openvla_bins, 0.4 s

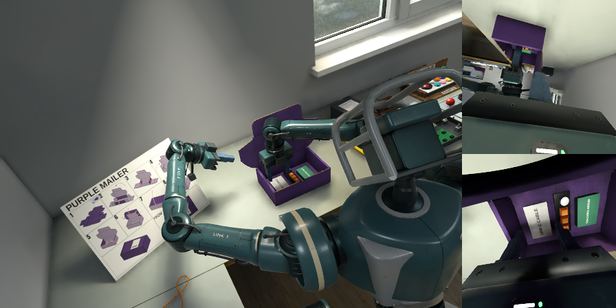R 179 75 1198, 19 77 61, 91 -38 19, 64. L -1 17 1162, 85 12 51, -38 -53 76, 0. Base. Camera 1698, -19 -77 -61

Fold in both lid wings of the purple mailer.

137 96 109 126 151 151 47 133 123 135 126 129 128 0 128 128 128
